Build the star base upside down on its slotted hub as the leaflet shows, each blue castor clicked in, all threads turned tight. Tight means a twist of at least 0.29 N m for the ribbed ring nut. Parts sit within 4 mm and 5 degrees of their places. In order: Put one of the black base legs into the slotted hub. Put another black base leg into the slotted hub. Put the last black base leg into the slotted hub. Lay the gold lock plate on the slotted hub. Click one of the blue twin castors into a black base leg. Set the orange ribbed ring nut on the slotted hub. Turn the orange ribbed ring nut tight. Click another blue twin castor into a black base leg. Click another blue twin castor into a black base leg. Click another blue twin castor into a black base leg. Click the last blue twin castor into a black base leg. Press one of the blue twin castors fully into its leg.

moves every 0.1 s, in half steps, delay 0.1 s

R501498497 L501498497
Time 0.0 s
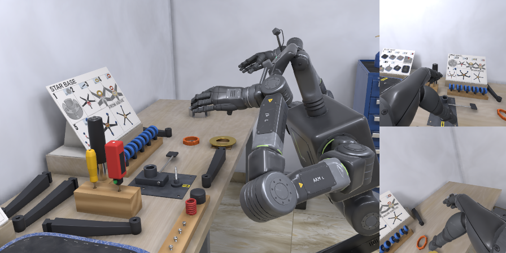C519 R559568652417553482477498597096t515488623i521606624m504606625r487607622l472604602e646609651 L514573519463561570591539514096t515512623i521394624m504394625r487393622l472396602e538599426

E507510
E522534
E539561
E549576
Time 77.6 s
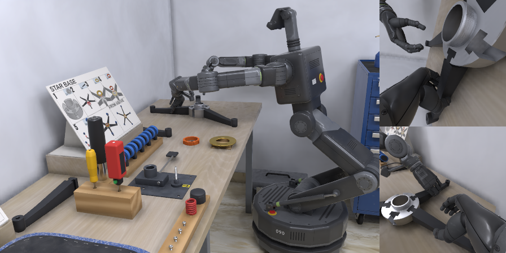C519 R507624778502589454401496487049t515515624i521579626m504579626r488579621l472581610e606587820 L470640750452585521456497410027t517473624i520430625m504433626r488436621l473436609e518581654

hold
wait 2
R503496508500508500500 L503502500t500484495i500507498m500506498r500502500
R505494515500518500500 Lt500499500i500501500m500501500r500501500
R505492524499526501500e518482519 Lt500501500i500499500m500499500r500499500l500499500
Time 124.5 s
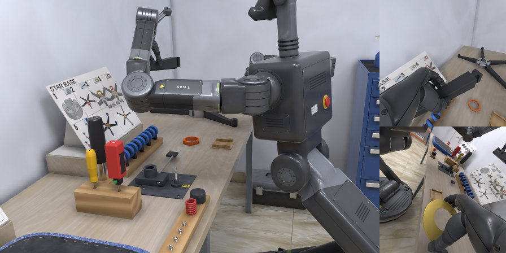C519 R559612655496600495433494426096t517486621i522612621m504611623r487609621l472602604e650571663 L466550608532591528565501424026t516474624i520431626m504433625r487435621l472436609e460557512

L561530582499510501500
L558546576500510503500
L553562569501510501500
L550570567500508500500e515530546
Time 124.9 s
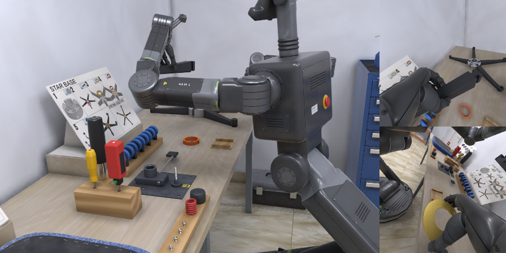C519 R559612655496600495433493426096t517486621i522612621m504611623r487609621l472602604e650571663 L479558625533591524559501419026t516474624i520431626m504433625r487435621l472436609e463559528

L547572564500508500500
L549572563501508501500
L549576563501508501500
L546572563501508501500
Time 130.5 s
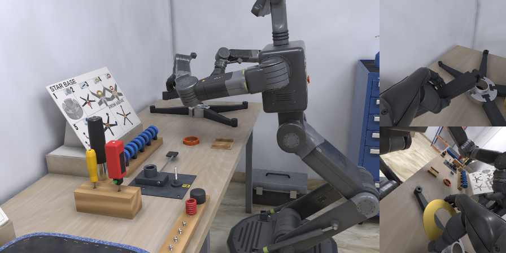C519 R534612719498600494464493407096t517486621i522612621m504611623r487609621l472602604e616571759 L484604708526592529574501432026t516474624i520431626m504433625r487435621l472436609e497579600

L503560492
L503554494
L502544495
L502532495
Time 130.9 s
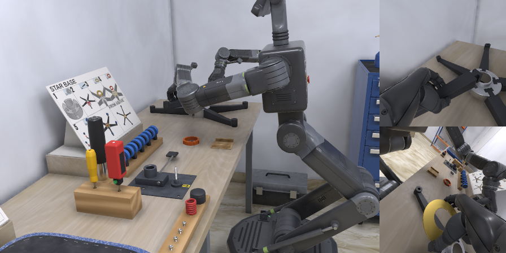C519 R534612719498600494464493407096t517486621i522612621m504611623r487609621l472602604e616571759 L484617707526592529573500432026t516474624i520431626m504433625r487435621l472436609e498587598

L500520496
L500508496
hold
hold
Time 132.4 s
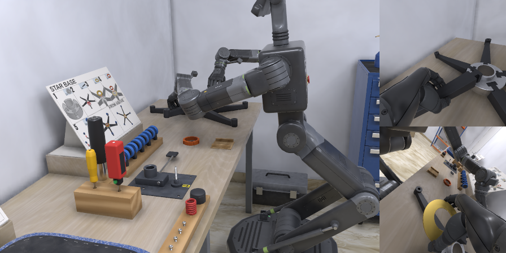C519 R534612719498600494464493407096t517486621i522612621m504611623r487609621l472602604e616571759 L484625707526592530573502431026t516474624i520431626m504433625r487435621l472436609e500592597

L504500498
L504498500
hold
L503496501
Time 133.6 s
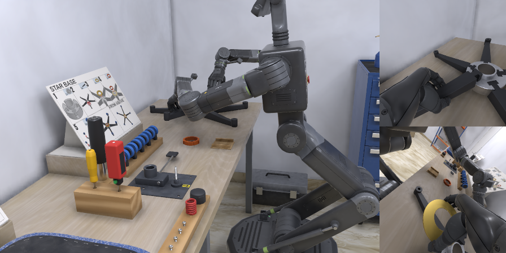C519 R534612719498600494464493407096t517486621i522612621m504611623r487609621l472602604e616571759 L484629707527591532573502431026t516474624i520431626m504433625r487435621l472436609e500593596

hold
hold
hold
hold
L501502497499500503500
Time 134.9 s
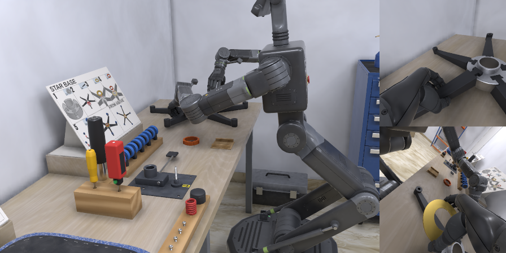C519 R534612719498600494464493407096t517486621i522612621m504611623r487609621l472602604e616571759 L484635707526591531573502431026t516474624i520431626m504433625r487436621l472436609e502596596

L501510497504500498500
L500512496507500496500
L500510496507500496500
L500504496505500497500
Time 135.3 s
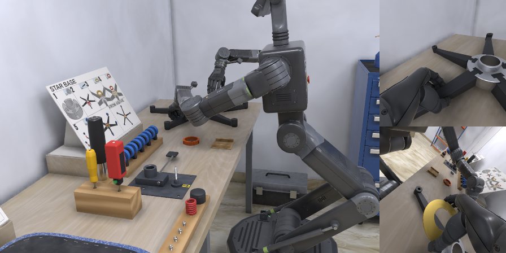C519 R534612719498600494464493407096t517486621i522612621m504611623r487609621l472602604e616571759 L484638707528590534573503431026t516474624i520431626m504433625r487436621l472436609e503598596

hold
hold
hold
hold
R483498511500504500500 L501504497t501483496i500509498m500504499r500502499
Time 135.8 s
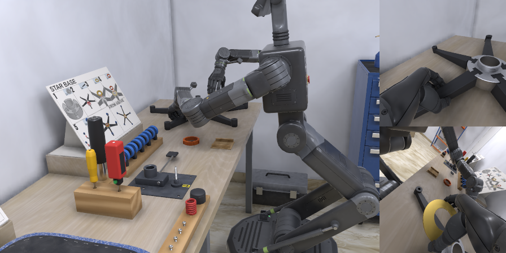C519 R534612719498600494464493407096t517486621i522612621m504611623r487609621l472602604e616571759 L484638707529589536572504431026t516474624i520431626m504433625r487436621l472436609e503599595

R464500526499510498500 Lt499500500i500501500m500501500r500501500
R443504538499516498500 Lt500501500i500499500m500499500r500499500l500499500
R432504546501518497500 L501498497t500501500i500498500m500498500r500498500l500498500
R426504552501520497500 L503478496t500501500i500498500m500497500r500497500l500497500
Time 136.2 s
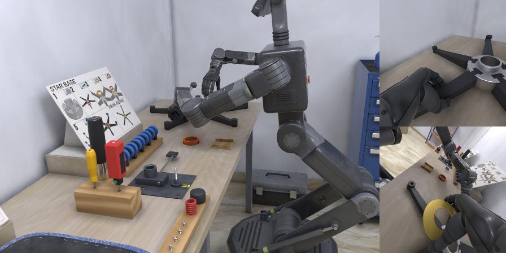C519 R525613726499600493456493411096t517486621i522612621m504611623r487609621l472602604e610576759 L484638707529589535573504431030t517476624i520430626m504432625r487435621l472435609e503599595

R426506552501520497500 L502452495t500502500i500497500m500497500r500497500l500496500
R435514545501518497500 L497432486499502503500t499508500i500493500m500492500r500490500l500488500e480464492
R449524536500514500500 L492424472496508505500t499509500i500492500m500491500r500488500l500487500
R471534522500508500500 L482436444491516509500t499507500i501495500l500489500
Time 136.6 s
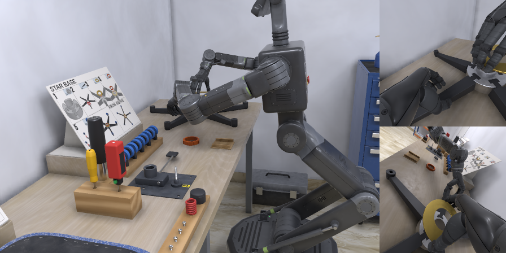C519 R511617737500600493444494417096t517486621i522612621m504611623r487609621l472602604e598583757 L483629705528590534572504430040t516481624i520425626m504426625r487428621l472426610e501596594

R490540507 L475458416488524515500m500497500
R501534497 L471474400484528517500
R503522496 L470480398484528517500
R502510499 L468482399485528519500l501500500
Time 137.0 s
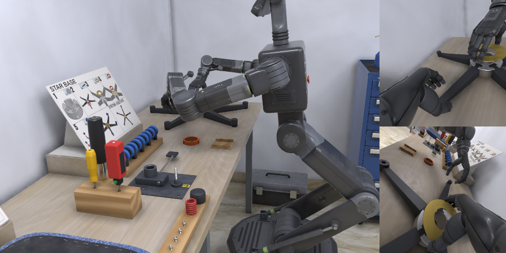C519 R508625739500600492442494418096t517486621i522612621m504611623r487609621l472602604e595586756 L477621688523595521559504419049t515485624i521421626m504421625r487421621l472419609e495588582

L471484400487528518500e491472430
L470482398487528518500
L470482398488528520500
L470484398489528522500
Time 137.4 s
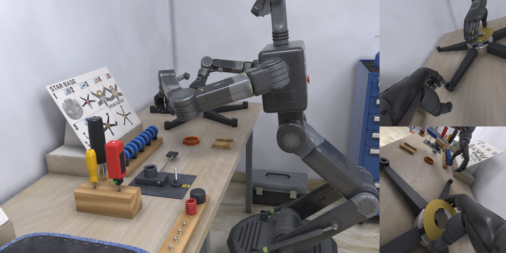C519 R508626739500600492442494418096t517486621i522612621m504611623r487609621l472602604e595587756 L469618666512599509540503409050t515486624i521421626m504421625r487421621l473419609e493583566

L472484397490528521500
L472484397491528522500
L472486397491528522500
L471484396494528523500e523482427
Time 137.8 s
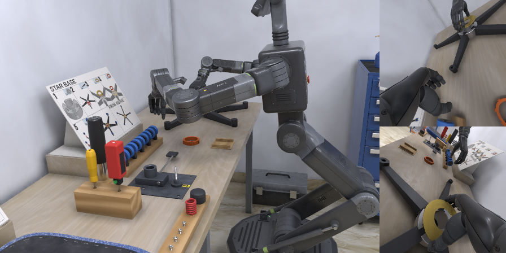C519 R508626739500600492442494418096t517486621i522612621m504611623r487609621l472602604e595587756 L462615645496600502520502402050t515486624i521421626m504421625r487421621l473419609e495580551

L472484397496528522500
L471484396497528524500
L471488396499528523500
L472486397500528522500
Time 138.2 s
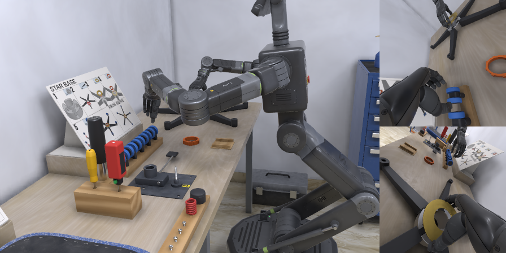C519 R508626739500600492442494418096t517486621i522612621m504611623r487609621l472602604e595587756 L454612624479598502500502400050t515486624i521421626m504421625r487421621l473419609e500577535

R501496497 L473486399500526522500
L476488409500524522500
L478490422500522518500
L482490435501518515500
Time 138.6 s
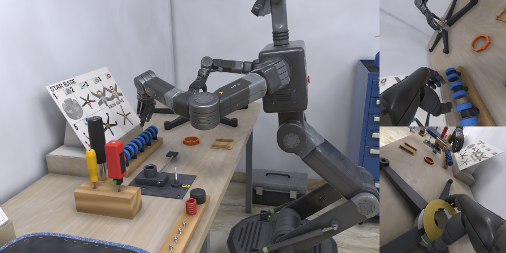C519 R508626739500600492442494418096t517486621i522612621m504611623r487609621l472602604e595587756 L448609604464593508481501402050t515486624i521421626m504421625r487421621l473419609e508577523

L485492445500514513500e518490477
L491494460500510509500
L492494472500506504500
L497496486499504503500
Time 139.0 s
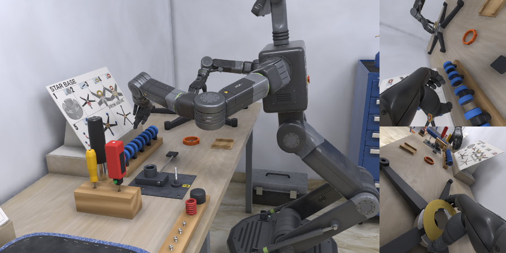C519 R508626739500600493442494418096t517486621i522612621m504611623r487609621l472602604e595587756 L444608594458590513472500404050t515486624i521421626m504421625r487421621l473419609e512575517

hold
L502498499
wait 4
L501500502
hold
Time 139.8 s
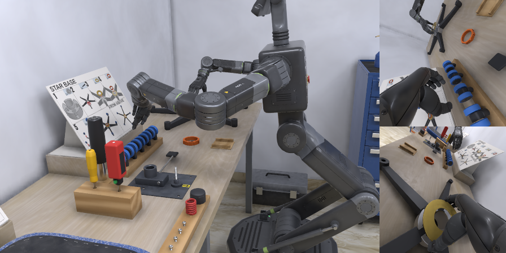C519 R508626739500600493442494418096t517486621i522612621m504611623r487609621l472602604e595587756 L443608593457590513471500404050t515486624i521421626m504421625r487421621l473419609e513575517

hold
hold
R502500499501502502500
R502504499
R502506499
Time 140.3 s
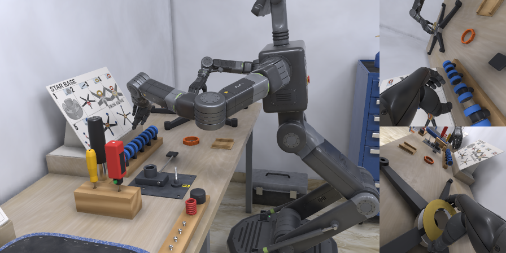C519 R508626739500600493442494419096t517486621i522612621m504611623r487609621l472602604e595587756 L443608593458590513471500404050t515486624i521421626m504421625r487421621l473419609e512575517

R500506500
R502506499
R502506499
R502506499
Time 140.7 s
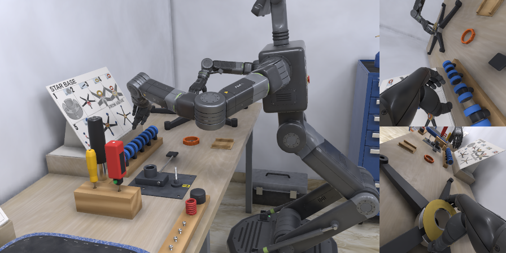C519 R508628739499600493442494419096t517486621i522612621m504611623r487609621l472602604e596588755 L443608593458590513471500404050t515486624i521421626m504421625r487421621l473419609e512575517

R502506499
R502504499498500501500
R502504499497500504500
R502506499496500505500
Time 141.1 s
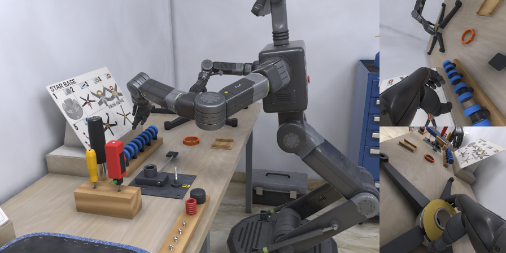C519 R508630739499600492442493419096t517486621i522612621m504611623r487609621l472602604e596588755 L443608593458590513471500404050t515486624i521421626m504421625r487421621l473419609e512575517

R502506499496500505500
R502504499495500503500
R502506499495500503500 L502498499
R502508499t498510502
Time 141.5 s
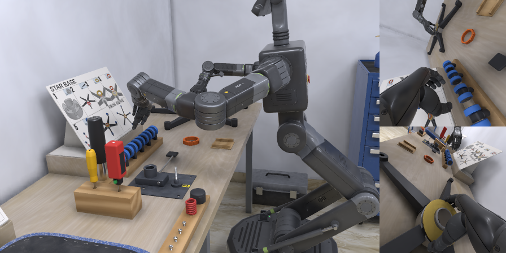C519 R508631739497599489442489419096t517486621i522612621m504612623r487609621l472602604e597589755 L443608593457590513471500404050t515486624i521421626m504421625r487421621l473419609e512575517

R502508499496500502500
hold
hold
R502498499500500500500
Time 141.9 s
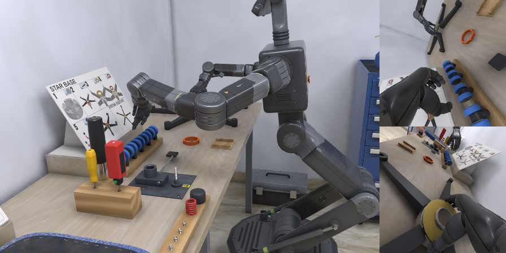C519 R508632739496599488442488419096t517485621i522612621m504611624r488608621l472602604e597590755 L443608593458590513471500404050t515486624i521421626m504421625r487421621l473419609e512575517

hold
hold
hold
hold
R502502499 L502498499
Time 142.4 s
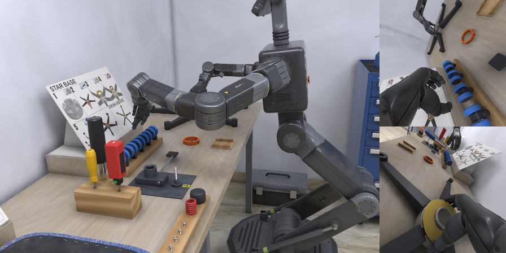C519 R508632739496599488442488419096t517485621i522612621m504611624r488608621l472602604e597590755 L443608593458590513471500404050t515486624i521421626m504421625r487421621l473419609e512575517

R502506499t499511502
hold
hold
hold
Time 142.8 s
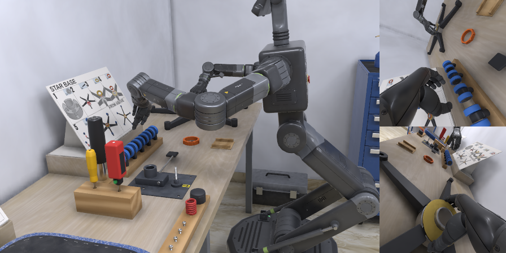C519 R508632739496599489442488419096t517485621i522612621m504611624r488608621l472602604e597590755 L443608593457590513471500404050t515486624i521421626m504421625r487421621l473419609e512575517

Rt499508501i500494502m500493501r500497501
Rt500503501i500498501m500498501r500499500
Rt500499500i500501500m500501500r500501500
R502502499t500498499i500501499m500501499r500501499l500502499
Rt500498499i500502499m500501499r500502499l500503498
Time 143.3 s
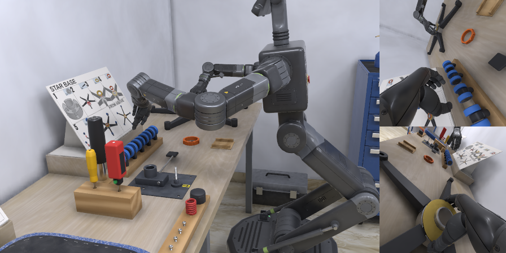C519 R508633739496599489442489419096t517484621i522614621m504613624r487609621l472602604e597590755 L443608593458590513471500404050t515486624i521421626m504421625r487421621l473419609e512575517

Rt500498498i500502498m500502498r500503498l500503498
Rt499496498i500509494m500506496r500507495l501504497
Rt498493497i500512493m500507495r500509494l500511492
Rt498494497i499506495m500505496l500510493
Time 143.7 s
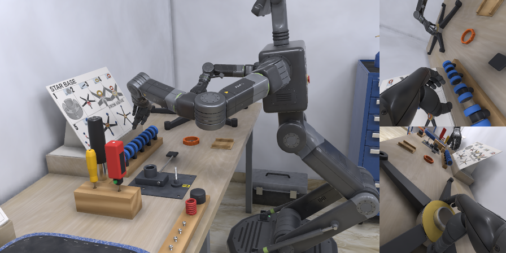C519 R508633739496599488442488419096t517481619i522613621m504615621r487613619l473603603e597590755 L443608593457590513471500404050t515486624i521421626m504421625r487421621l473419609e512575517

Rt498496498m500501498
Rt498499498l499505496
Rt500499499i500500499l499504496
hold
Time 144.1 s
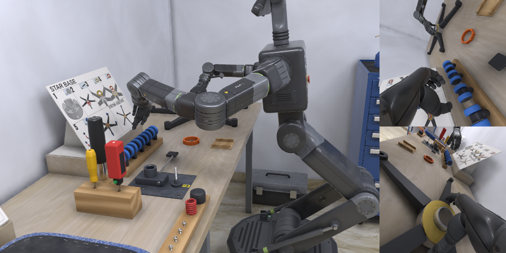C519 R508633739496599488442488419096t514475616i521619616m504619617r487620614l472613596e597590755 L443608593457590513471500404050t515486624i521421626m504421625r487421621l473419609e512575517

hold
R502494499
R502478499
R502458499
R502442499
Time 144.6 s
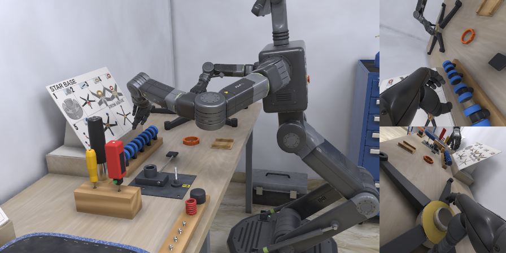C519 R508631739496599488442488419096t515475615i521619616m504619617r487620614l472614595e597589755 L443608593458590513471500404050t515486624i521421626m504421625r487421621l473419609e512575517

R501438502
R501444502
R502450499
R502464499
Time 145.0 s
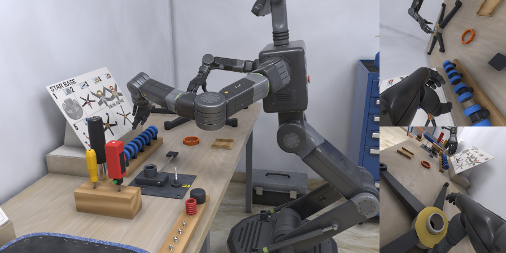C519 R508620739496599488442488420096t515475615i521619616m504619617r487620614l472614595e596586756 L443608593457590513471500404050t515486624i521421626m504421625r487421621l473419609e512575517

R502474499
R502484499
hold
hold
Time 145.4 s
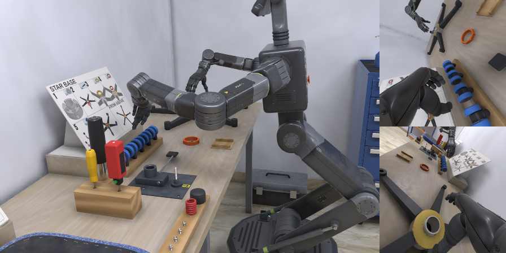C519 R508614739496599488442488419096t515475615i521619616m504619617r487620614l472614595e596584756 L443608593458590513471500404050t515486624i521421626m504421625r487421621l473419609e512575517

hold
Li500499500
Lt500506501i500492501m500496501r500506499l500501500
Lt499515501i501485501m501487501r501525488l502517497
Lt500522499i502478499m502478501r502536468l505536483
Lt500520497i502481497m502478499r503531453l506539462
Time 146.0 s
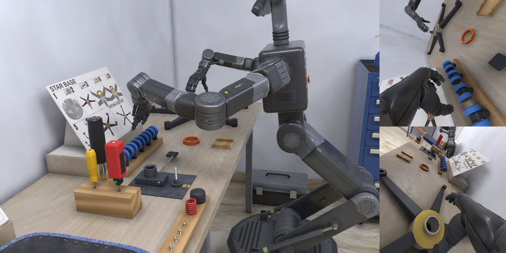C519 R508614739496599488442488419096t515475615i521619616m504619617r487620614l472614595e596584756 L443608593457590513471500404069t515496626i522410627m504413626r488438614l474430608e512575517

Lt500513498m502485499r502513461l504523456
Lr501503478l501507472
Ll500500489
Lr500500498
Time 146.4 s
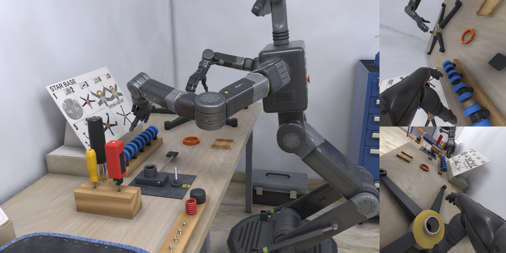C519 R508614739496599488442488419096t515475615i521619616m504619617r487620614l472614595e596584756 L443608593457590513471500404096t515512623i523394624m506394626r490460569l479462564e512575517

Lr500500498l501500498
Rt500503502i501496503m500498501r500492503l499502498
Rt501507505i502492506m501494504r500457502l501481510 Ll500500498
Rt500511507i502487508m502490507r502427478l504444505
Rt502510506m502490507r503434453l507428478
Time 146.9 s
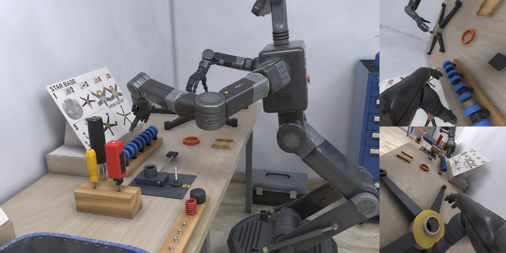C519 R508614739496599488442488419096t515479619i523614620m504616620r487592618l473603602e596584756 L443608593457590513471500404096t515512623i523394624m507394626r490460566l479462561e512575517

Rt500507503i501494503m501493504r503465456l505448455 Ll500500499
Rl503480462
Rr500499494l500499483 Ll500499499
Rr500500498l500500495
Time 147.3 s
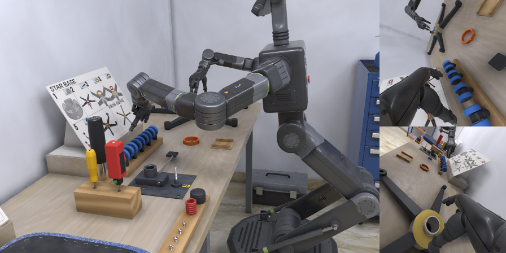C519 R508614739496599488442488420096t516488623i524605625m506607625r490540571l478538564e596584756 L443608593457590513471500404096t515512623i523394624m507394626r490460566l479462560e512575517

Ri500499500m500499500r500500495l501501497 Lt500497501i500501501
R501500484500502500500t500501500i500497500 L500508500t500489502i500511502m500506500
R499502462502506499500t500507502i500497501m500496501l501500498 L500526500t500484501i500516501m500512499
R497504437502510499500t500503501m500497500l500500499 L500534500m500511500
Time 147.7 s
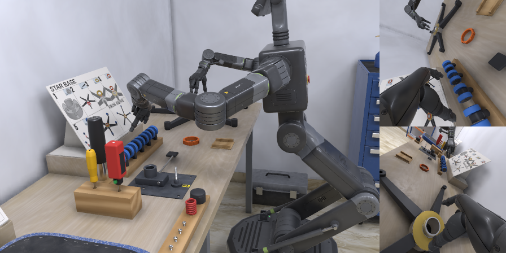C519 R508614737496599488441488420096t515488623i524599626m506606625r490540567l479539560e596584756 L443609594457590513471500404092t515506625i523401626m506397626r490460566l478461560e512576517

R494502418502514499500t500506501m500497500 L497528499501500502500t500491500i500509500m500512500
R492506403502516499500t500513503i500497501m500494501r500501498l500500498e497504499 L499516498t500495500i500505500m500512500
R491506395504518500500t500502500i500502499m500499500r500501500l501500500 L502506499t500493500i500505500m500512500
R491506392504518500500t500497499i500501499m500499500 Li500504500m500505500
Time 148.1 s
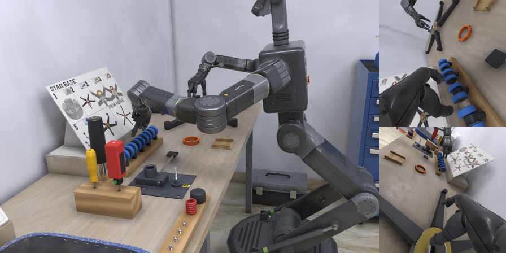C519 R506616719496600491433491427086t515498626i524599626m506601626r490540565l478539558e596586756 L443615593457589513471500404065t515493625i523414626m506413625r490460566l478461560e513578518

R491506392502518499500i500503499r500500501l500500501 Lt500496500i500504500m500503500
R491506392502518499500 Lt500496500m500503500r500500499
R492506394502518499500 Lt501486499i500507500m500508499r500500497l501500498
R491506392502520499500i500504499 Lt500496500i500502500m500502500r500499500l501500500
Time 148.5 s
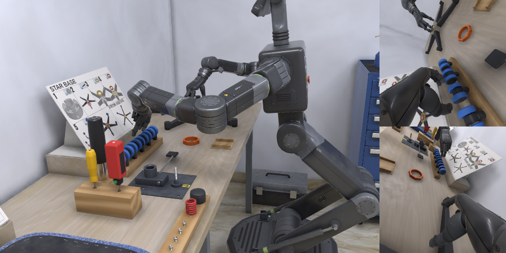C519 R503618697496600494424493436091t515493624i523598627m506601626r490540566l478539559e589590754 L443615594457589513471500404054t515487624i523418625m506419625r490460566l478461560e513578517

R491506390502520499500 Lt500503500i500499500m500498500r500500501
R491506392502518499500 Ll500500501
R491508392504518498500i500501499
R491508392504518498500
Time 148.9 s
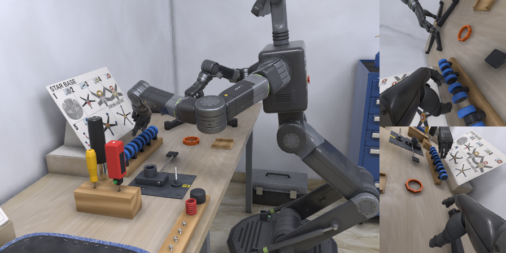C519 R500620674497600496416495447093t515493624i523602626m506601626r490540566l478539559e574597745 L443615593457589513471500404053t515487624i523418625m506419625r490460566l479461560e513578517

R491506392502520499500
R492506394502520499500
R492506398502518499500
R493508407501516497500
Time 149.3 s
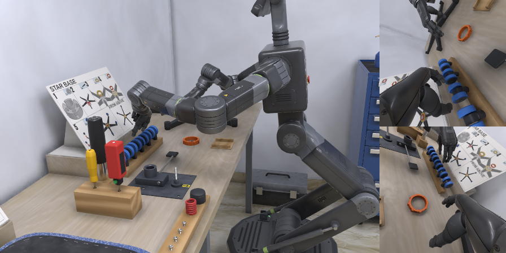C519 R497622651498600499409498459093t515493624i523602625m506601626r490540566l478539559e556603729 L443615593457589513471500404055t515488624i523418625m506418625r490460566l479461560e513578517

R494510418501514497500
R496516435502510499500
R498522452502508499500
R500526469500506500500
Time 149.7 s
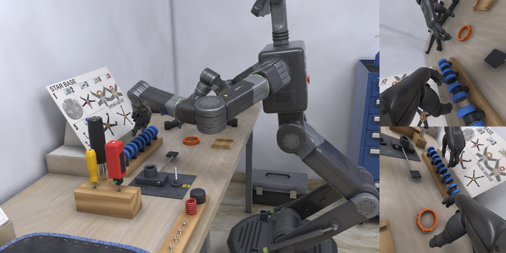C519 R495625635500600500405500468093t515493624i523602625m506601626r490540566l478539559e546606712 L443615593457589513471500404055t515488624i523418625m506418625r490460566l479461560e513578517

R502524486
R504518498
R503506501
hold
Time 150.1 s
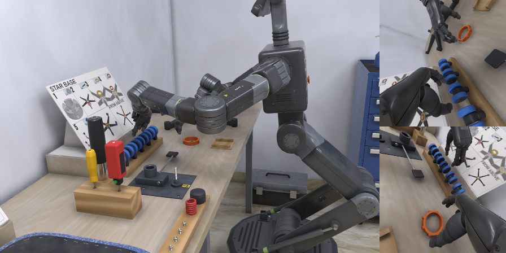C519 R495630632500600500405500470093t515493624i523602625m506601626r490540566l478539559e546609708 L443615593457589513471500404055t515488624i523418625m506418625r490460566l479461560e513578518

hold
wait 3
R502498504
R503498505 L502496504
hold
